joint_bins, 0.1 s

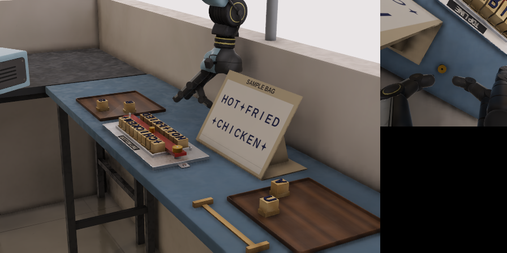R joints 28 52 1 90 -4 45 -113, 680 -333 57, -13 3 -99, 3 100 2, 36, tips 0 -31 158, 30 123 158, 0 28 160, -30 124 157. Torso joints 556. Camera -701 -1039 535, 82 47 -33, 50 -87 0

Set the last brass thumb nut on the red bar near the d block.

128 131 128 128 128 126 128 59 128 128 128 128 128 128 128 128 128 128 128 128 128
